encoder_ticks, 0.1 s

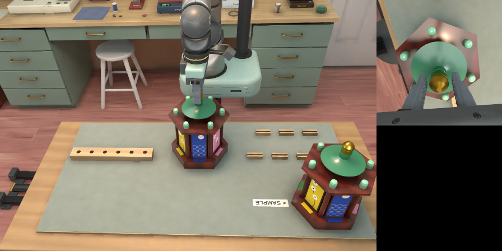R joints 6 4 3 118 0 58 -87, 430 -22 245, 0 1 -100, 99 -11 0, 37. Torso joints 519. Camera 1188 8 820, -74 -6 -67, -5 100 -4
2120,2094,2082,3388,2051,2709,1056,37,519

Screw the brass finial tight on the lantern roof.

2133,2095,2096,3386,2050,2712,743,37,519
